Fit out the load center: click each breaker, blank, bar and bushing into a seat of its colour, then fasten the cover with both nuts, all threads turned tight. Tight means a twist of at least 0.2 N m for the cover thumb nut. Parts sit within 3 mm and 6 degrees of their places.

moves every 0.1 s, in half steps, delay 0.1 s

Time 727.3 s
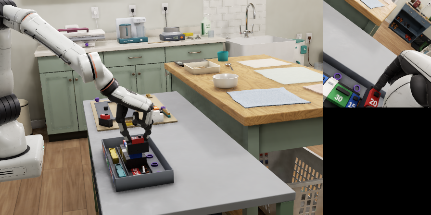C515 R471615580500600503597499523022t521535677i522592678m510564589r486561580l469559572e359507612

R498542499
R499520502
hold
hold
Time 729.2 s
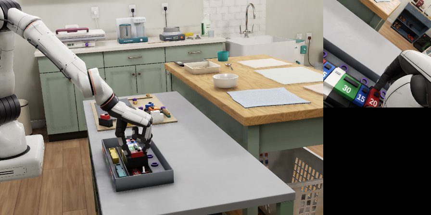C515 R470626580500600503597499525022t521535677i522592678m510564589r486561580l469559572e363508609

R498504501
R498502501
hold
hold
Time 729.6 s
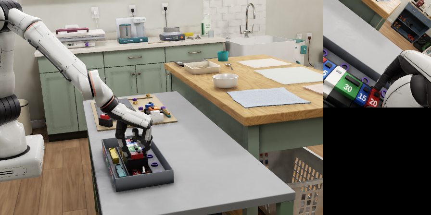C515 R470627581500600503597499525022t521535677i522592678m510564589r486561580l469559572e364509609

R500498500
hold
R498506499
R498514501
R498518501
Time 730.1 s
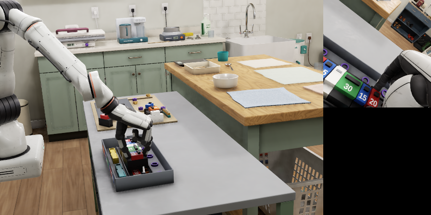C515 R470628580500600503597499525022t521535677i522592678m510564589r486561580l469559572e364509609

R498520499
R498526499
R498530499
R498530501
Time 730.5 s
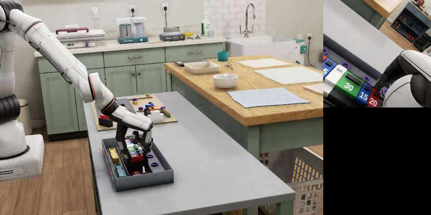C515 R470629580500600503597499524022t522535677i522592678m510564589r486561580l469559572e365509608

R498528501
R498518501
R496506501
R496498501
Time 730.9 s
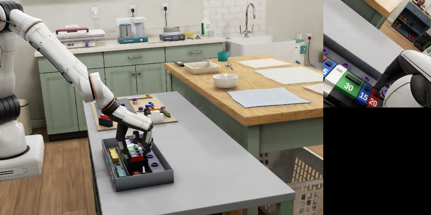C515 R470629581500600503597499524022t522535677i522592678m510564589r486561580l469559572e366509608

R498494501
R498492499
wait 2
R498496499
R498498499t501511498i502488497
Rt500504499i500496499
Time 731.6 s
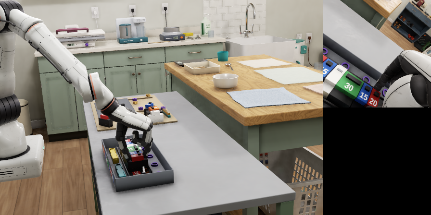C515 R470629581500600503597499525022t522535677i522593678m510564589r486561580l469559572e365509609

Rt500499500i500501500
R498498501t500499500i500501500
Rt500498500i500501500
Rt500498500i500502500
Rt500495500i500506500m500499502r500499502l500499502
Rt500498500m500499508r500500505l500499504
Rt500501500m499497511r500498505l500498504
